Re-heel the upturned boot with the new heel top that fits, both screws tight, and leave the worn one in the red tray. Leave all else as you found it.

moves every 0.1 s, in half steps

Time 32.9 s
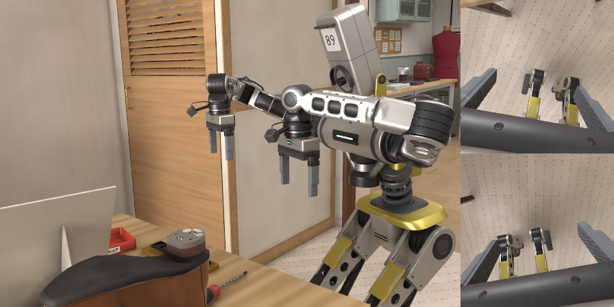C512 R492572588500600500459500591110e511529656 L539577510500600500459500591110e597534469

hold
R500496500 L500496500
R500488500e500488500 L500488500e500488500
R500478500e500476500 L500478500e500476500
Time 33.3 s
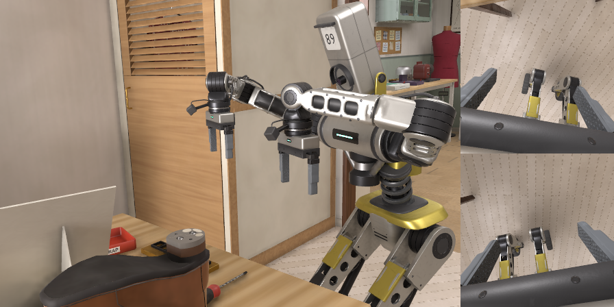C512 R492571588500600500459500591110e511528656 L539576510500600500459500591110e597533469

R500468500e500466500 L500468500e500466500
R500458500e500460500 L500458500e500460500
R500448500e501454497 L500448500e500454500
R500450500e502456499 L500450500e500454500
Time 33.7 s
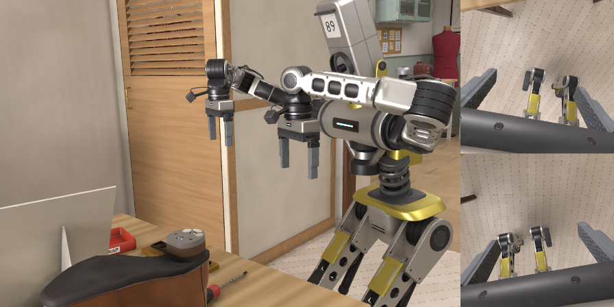C512 R492560588500600500459500591110e511519656 L539565510500600500459500591110e597524469

R500458500e500458500 L500458500e500458500
R500458500e500458500 L500458500e500458500
R500456500e500458500 L500456500e500458500
R500460500e500460500 L500460500e500460500
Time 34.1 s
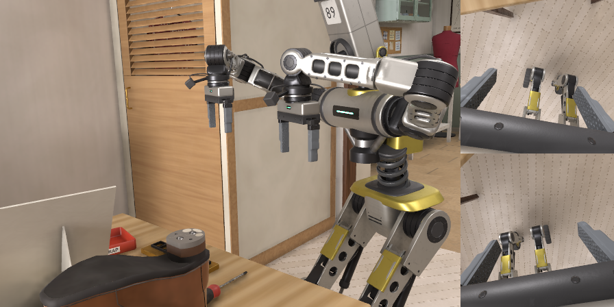C512 R492551588500600500459500591110e511510656 L539556510500600500459500591110e597514469

R500462500e500460500 L500462500e500462500
R500464500e500462500 L500464500e500462500
R500462500e500462500 L500462500e500462500
R500464500e500462500 L500462500e500462500
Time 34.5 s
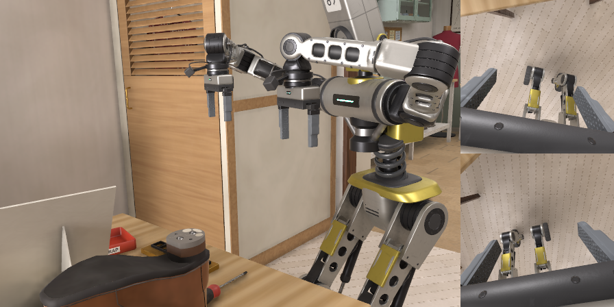C512 R492542588500600500459500591110e511501656 L539547510500600500459500591110e597506469

R500462500e500462500 L500462500e500462500
R500462500e500462500 L500464500e500462500
R500460500e500462500 L500462500e500462500
R500462500e500462500 L500460500e500462500
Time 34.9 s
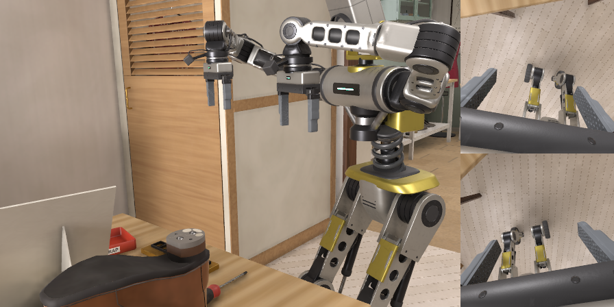C512 R492534588500600500459500591110e511492656 L539539510500600500459500591110e597497469

R500462500e500462500 L500462500e500462500
R500464500e500462500 L500464500e500462500
R500468500e498464501 L500468500e500464500
R500476500e499468503 L500476500e501468497
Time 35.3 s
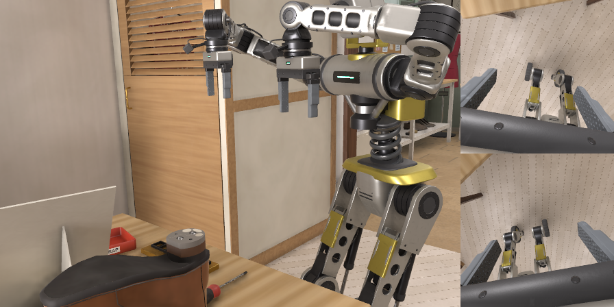C512 R492526588500600500459500591110e511484656 L539531510500600500459500591110e597489469

R500486500e499480503 L500488500e501480497
R500496500 L500496500
hold
hold
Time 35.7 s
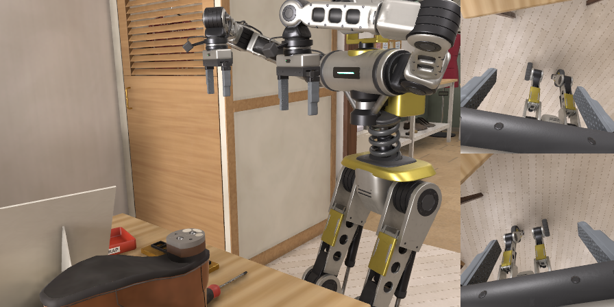C512 R492525588500600500459500591110e511482656 L539531510500600500459500591110e597487469

hold
hold
B502500502
B509500509
B519500519
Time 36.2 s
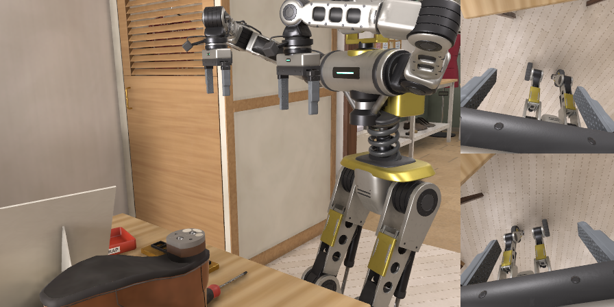C512 R491525587500600500459500591110e509482655 L539530509500600500459500591110e597486468

B529501529
L498502496 B538501539
R498502496 B546502547
B553503553
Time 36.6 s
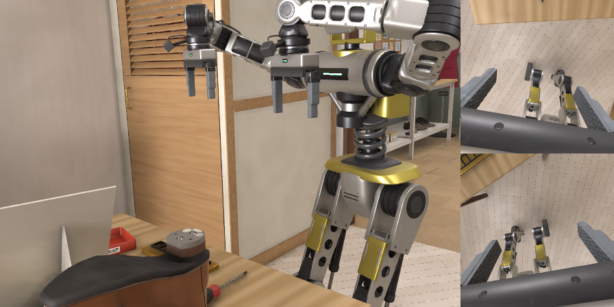C512 R478525565500600500448500585110e488482635 L534530494500600500448500585110e597487460

B558503559
R501500497 B562503564
B565504567
L502500499 B567505568
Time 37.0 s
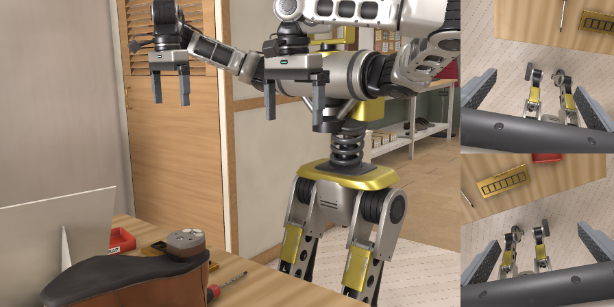C512 R461525526500600500433500574110e458482597 L531530467500600500433500574110e599487447

B567505568
B565504566
B562503563
B557503559
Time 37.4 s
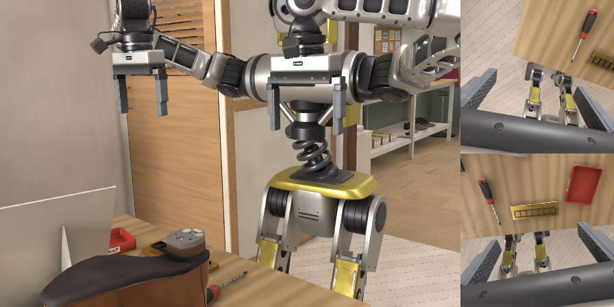C512 R452525483500600500419500559110e435482552 L532530439500600500419500559110e603487433

B551503553
B545502546
R501498502 L501498502 B537501538
B528501529
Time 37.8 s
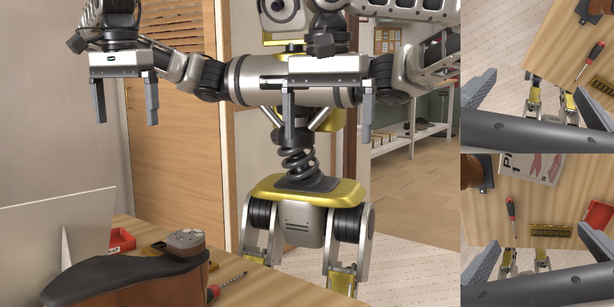C512 R452525451500600500411500546110e424482517 L537530419500600500411500546110e608487424

L499498503 B518501519
R500498504 B509500509
L499498503
hold
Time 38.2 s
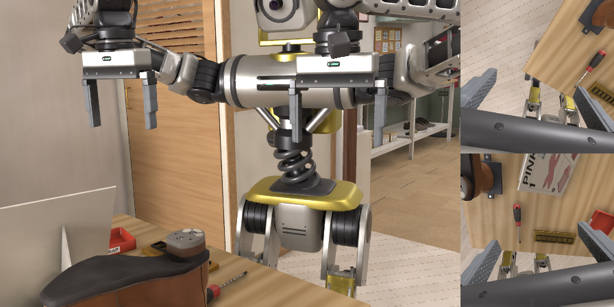C512 R452525444500600500410500543110e422482508 L539530415500600500410500543110e610486422

hold
hold
hold
hold
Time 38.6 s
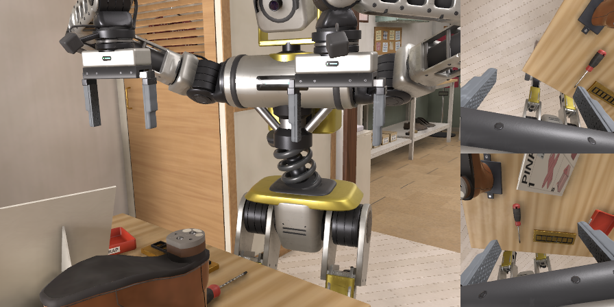C512 R452525444500600500410500543110e422482509 L539530415500600500410500543110e610486422

R527538503500504500481
R553578505500508500462
R560592506500510500500
R558590507500510500488e503520473
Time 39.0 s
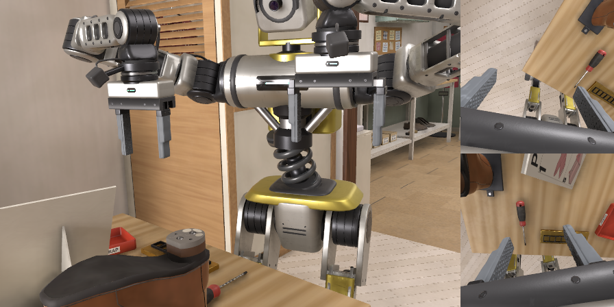C512 R463541445500600500412500548061e422485505 L539530415500600500410500543110e610486422

R557594508500510500500e506520469
R551596506500510500500e509526466
R545598503499510498500e509532463
R541600500499508498500
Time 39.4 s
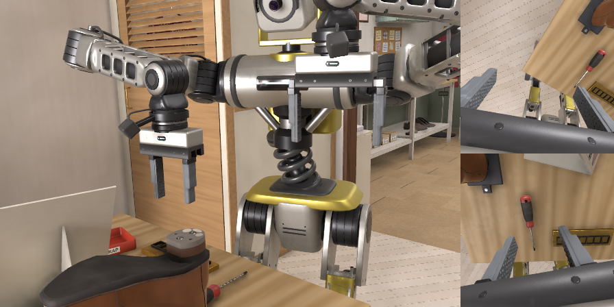C512 R474563446500600500416500555060e424491498 L539530415500600500410500543110e610486422

R538600502500508500500
R535602501500510500500
R534602500499510498500
R531596499499508498500e521546463
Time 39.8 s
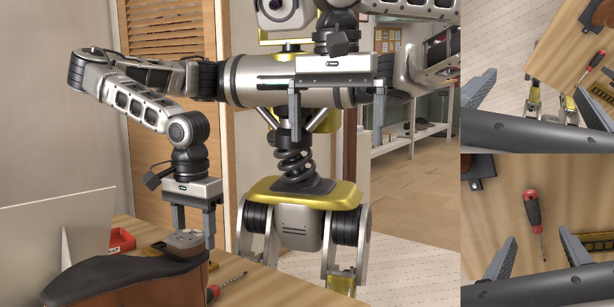C512 R482586446500600501420500561060e428502488 L539530415500600500410500543110e610486422

R521558500
R507518501498502501500
hold
hold
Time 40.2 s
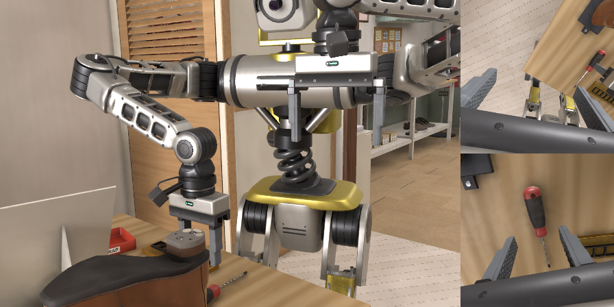C512 R483590446500600500421500562060e430505485 L539530415500600500410500543110e610486422

R497544499
R496588497500502500500
R497600499
R498586501
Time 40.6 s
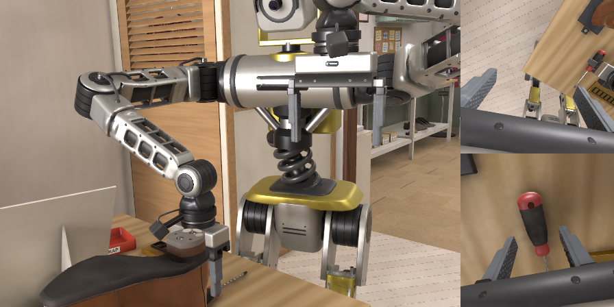C512 R483608446500600500422500563060e432514483 L539530415500600500410500543110e610486422

R498552501
R500520500500500500460
R500504500500500500460
R500502500500500500461
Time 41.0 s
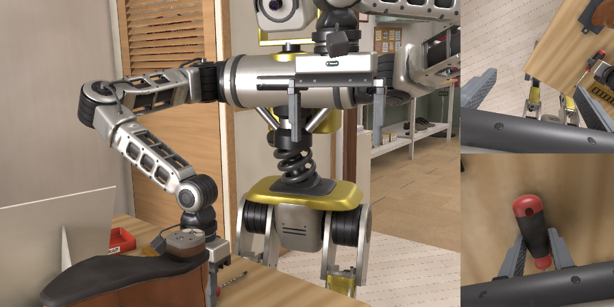C512 R483612446500600500422500563032e433519482 L539530415500600500410500543110e610486422

hold
R500492500 L497498499501502502483
R500456500498498501500 L485482501509510516500
R504416495496494502500 L471466505516518530477
R512398489491480505500e497430504 L466458505519522535500
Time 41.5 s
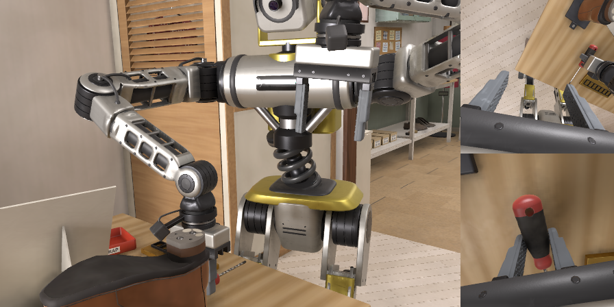C512 R483603446499600498421500561032e432513483 L535526416489599507414487549075e611488422

R521398484485464510500 L463456504521522534482
R528400480480454513500 L464454506525522532500
R532402475476450511500 L465456508526522531493
R531402474475450509500 L465456508526522531500e488510491
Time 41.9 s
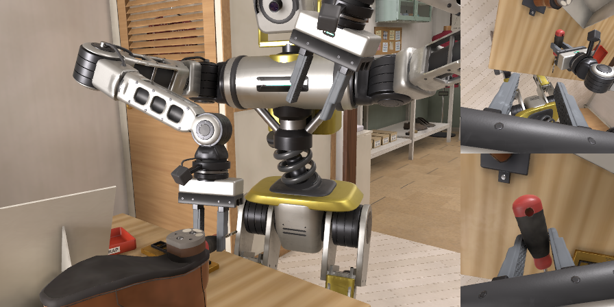C512 R489581442494598482405500532032e434498483 L527516417467590528430457557050e610492420

R534402475476450506500 L467454507528522530500e483512489
R537402475474448503500 L468454508530522529500e475512488
R537402475472448499500 L472456506528522526500
R537400475473450497500 L481472503516514516500
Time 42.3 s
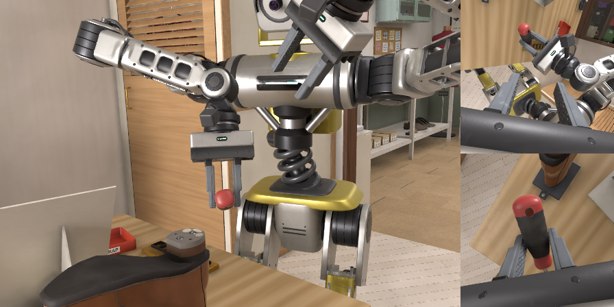C512 R497559436503592462400500493032e433487488 L521506418456573552452432556050e605494418

R539400476474450494500 L494492501506504506500
R542400477473450492500e484480534
R541398480475450491500
R541398480475448488500
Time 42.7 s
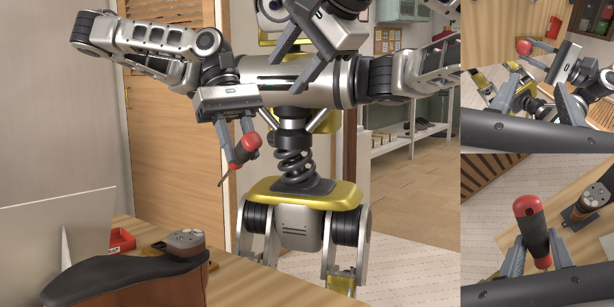C512 R506536431525583449410500456032e430483495 L520505418455571555455429555050e604495417

R540406482479452487500
R524442489486470492500
R507480496494490497500
hold
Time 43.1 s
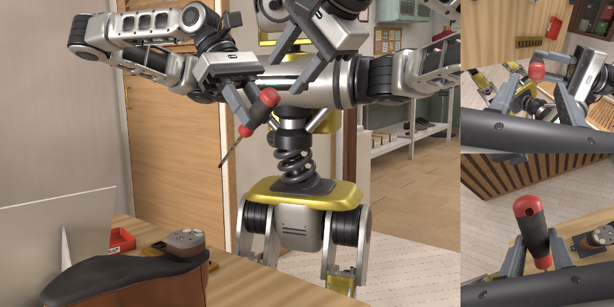C512 R511523429542575449423500436032e427485497 L520505418455571554455429555050e604495417

hold
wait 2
R500502500
hold
hold
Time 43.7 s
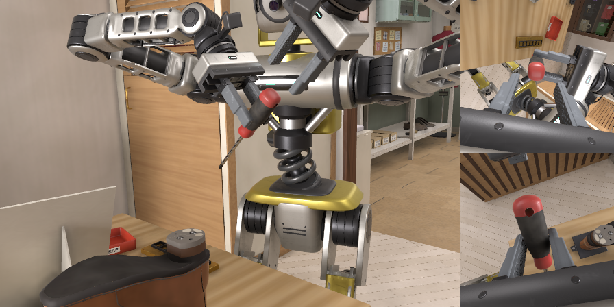C512 R511523429542575449423500437032e427485497 L520505418455571554455429555050e604495417

hold
L487522518
L474544535
L468554541
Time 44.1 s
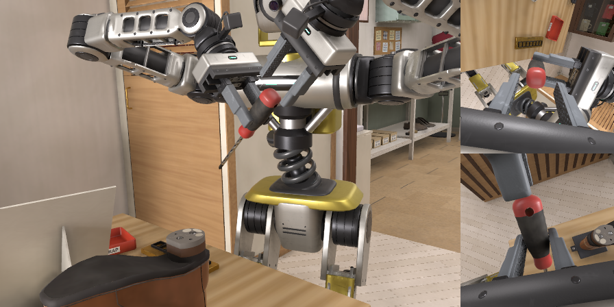C512 R511524429542575449423500437032e427485497 L517510422455571554455429555050e604497417

R500500500 L467552539
L468552538
L470548537
L481532524
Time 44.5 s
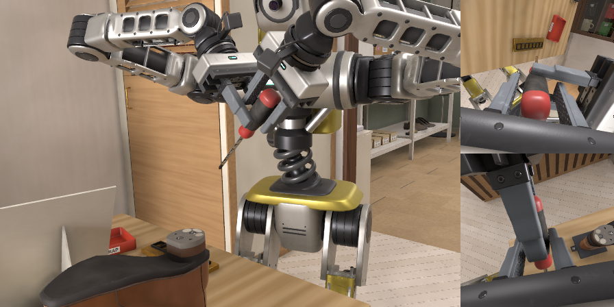C512 R511524429542575449423500437032e427485497 L509522431455571555455429555050e603501416

L491514509
L497504504
Le501490502
hold
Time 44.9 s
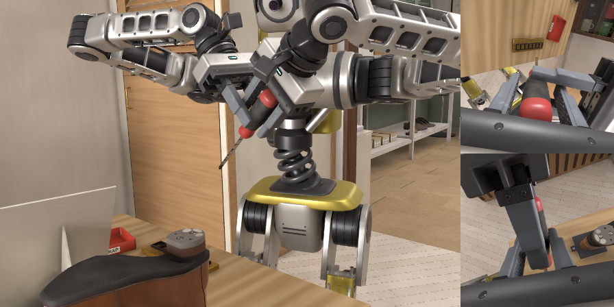C512 R511524429542575449423500437032e427485496 L508523432455571554455429555050e602501416

L502498499500500500460
L502500499500500500460
L500500500500500500470
hold
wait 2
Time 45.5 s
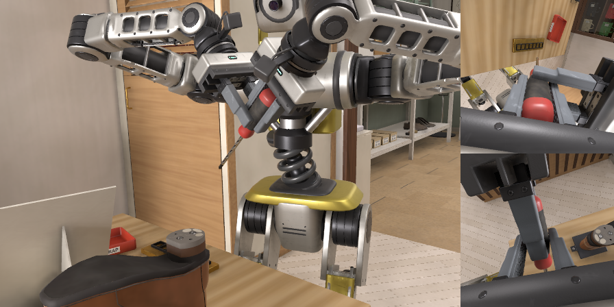C512 R511523429542575449423500437032e427485497 L509523432455571554455429555029e602500416

R500502500500500500534
hold
hold
hold
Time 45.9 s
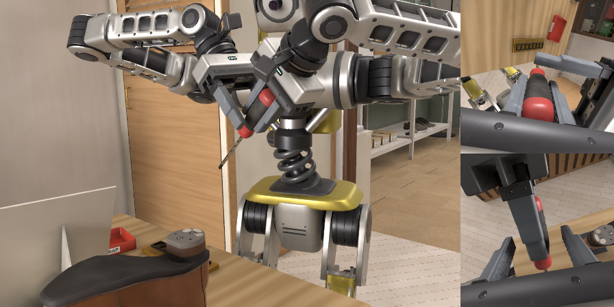C512 R511524429542575448423500437066e427485497 L509523432455571554455429555029e602500416

R492486511
R476460531
R462458548 L500498500
R456486554e467504564
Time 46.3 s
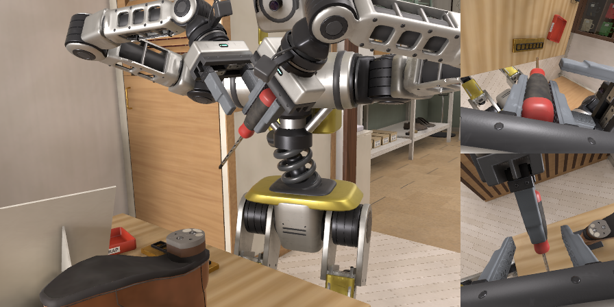C512 R506518435542575448423500437066e424484504 L509523432455571554455429555029e602500416

R454516557
R452536558
R451546561
R451548561
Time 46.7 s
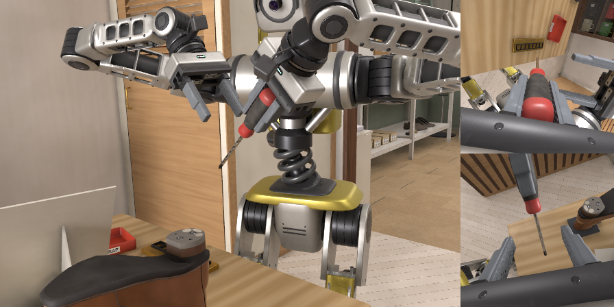C512 R496524448542574448423500437066e415491520 L509523432455571554455429555029e602500416

R464536547
R484518520
R497504504
hold
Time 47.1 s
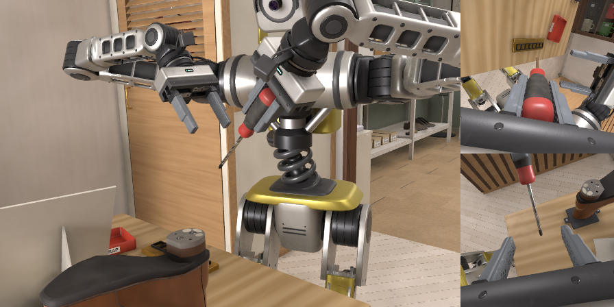C512 R491529454542575448423500437066e412496528 L509523432455571554455429555029e602500416

hold
hold
hold
R499498498
hold
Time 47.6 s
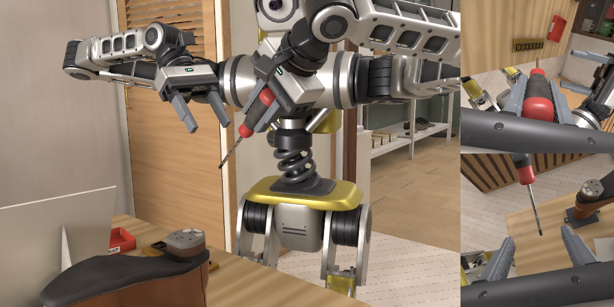C512 R491529454542575449423500437066e412496528 L509523432455571554455429555029e602500416

hold
hold
R466504512516532507500 L480496481490498490500
R432510526529564516500e509462509 L461492462479496478500
R418510534534574516500e513458507 L454488457472496474500
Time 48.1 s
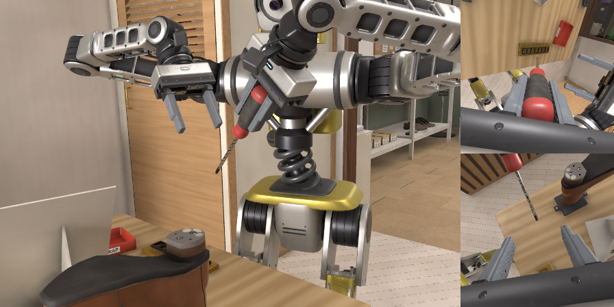C512 R483529456525582449410501456066e413492529 L505522428461578548449438559029e595496415

R419510535536576512500e512466500 L455488456472496474500
R424510537540578506500e509474495 L454488454472496474500
R425510539538578499500e506484499 L454488454473496476500
R426508540538576495500e501494506 L454486454471496477500
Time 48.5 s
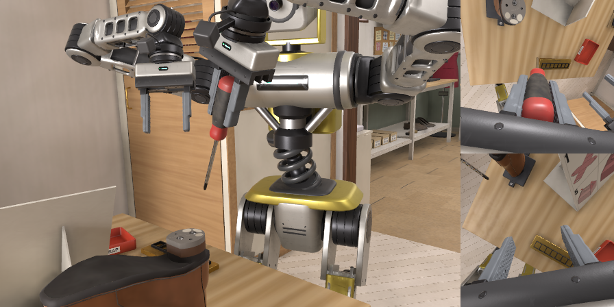C512 R466532464497595469401501513066e415487530 L495520418477593530437462568029e576486418

R431506540537576489500e500502512 L456488453471494477500
R435506540534576483500 L458488457470494475500
R442506536531570481500 L463492461471496477500
R465504524518542488500 L472500470476496481500
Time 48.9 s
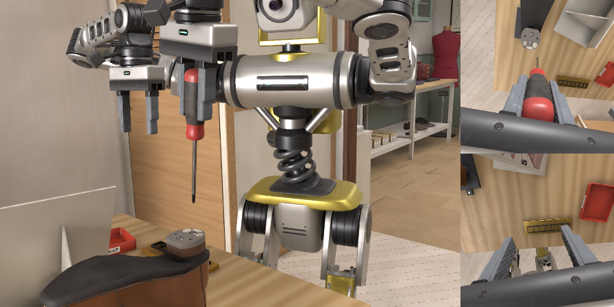C512 R452533473499600497424501565066e414490534 L486517408494599509430489571029e555480427

R490502508507514496500 L483512477481494486500
L495522487489494492500
L498526496496496497500
L500518500
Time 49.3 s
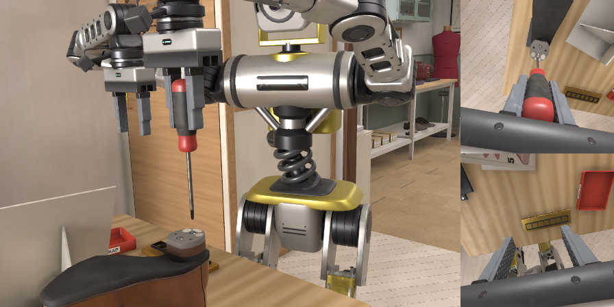C512 R451533474500600500428500570066e414490535 L484521405501600500427501568029e550481430

hold
L500500500
hold
L500502500500504500500
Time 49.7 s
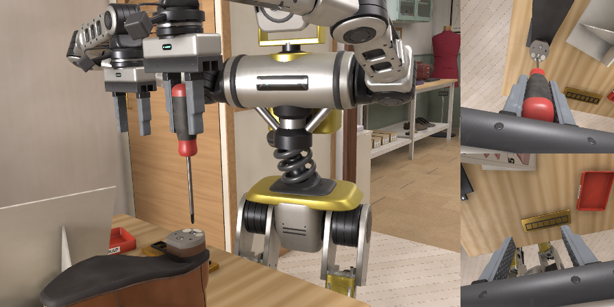C512 R451533474500600500428500569066e414490535 L484522405501600500427501569029e550482429

L499510503500526500500
L499520503500544500500
L498524501500534500500
L500520500500504500500
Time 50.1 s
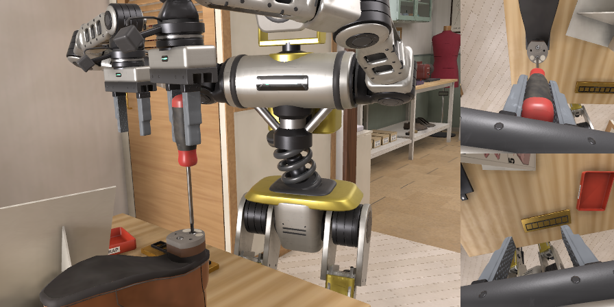C512 R451533474500600500428500569066e414490535 L483527406501600500444501583029e551484428

L500510500500452500500
L500504500500408500500
L500504500500388500500
L500504500500384500500e501488506
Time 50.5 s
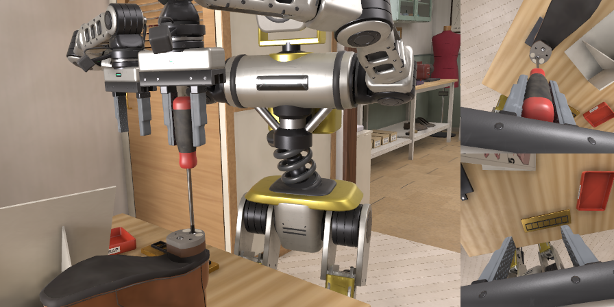C512 R451533474500600500428500569066e414490535 L484527405500600500405500530029e551483428

L500504500500384500500
L500504500500384500500
L500504500500384500500
L500504500501384502500
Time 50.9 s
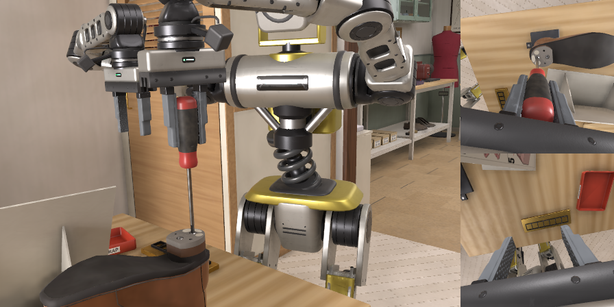C512 R451533474500600500428500569066e414490535 L484527405500600500416500446029e551481429

L500504500501384502500e501486506
L500504500500384500500
L498504501500384500500
L498504501500384500500
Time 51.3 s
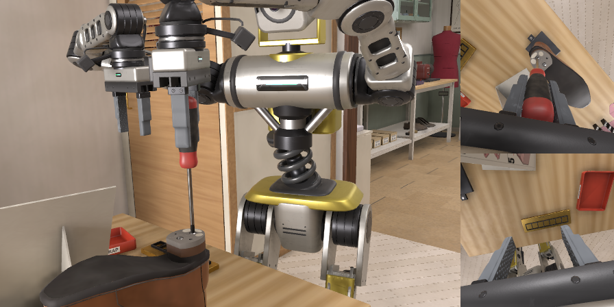C512 R451533474500600500428500569066e414490535 L484527406500600500488500401029e551478431

L498504501500384500500
L498504501500384500500e499484510
L498504501500386500500
L498504501500386500500
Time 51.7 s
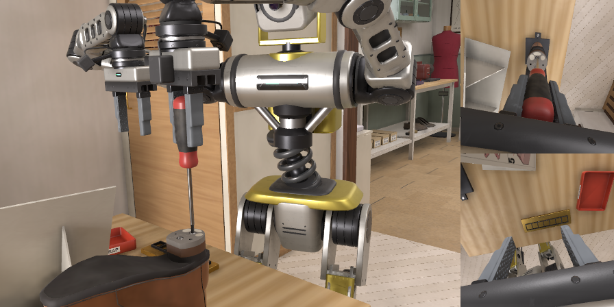C512 R451533474500600500428500569066e414490535 L484527406500600500568500426029e551475433

L498504501500384500500
L498504501500384500500
L498504501500384500500
L498504501500384500500
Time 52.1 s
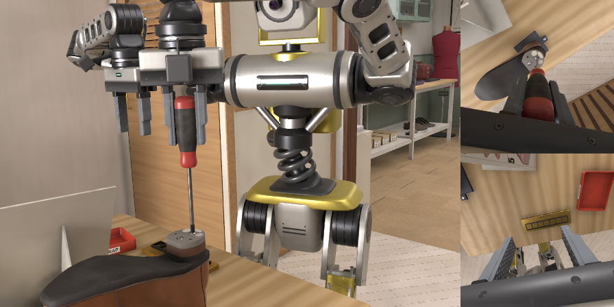C512 R451533474500600500428500569066e414490535 L484527406500600500600500505029e550473435

L498504501500384500500e498502501
L500504500500384500500
L499504498500384500500e499504498
L499504498500384500500
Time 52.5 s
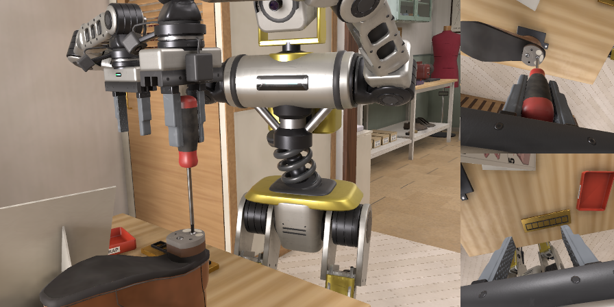C512 R451533474500600500428500569066e414490535 L484527406500600499561500580029e550472435

L499504498500384500500
L500504500500392500500
L500504500500432500500
L500504500500476500500
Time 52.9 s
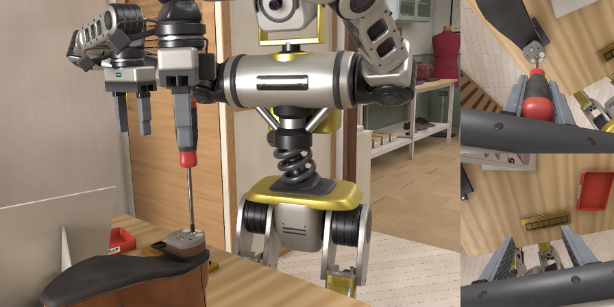C512 R451533474500600500428500569066e414490535 L484526406500600500503500600029e549471437

hold
hold
L500498500500522500500
L498492501500548500500
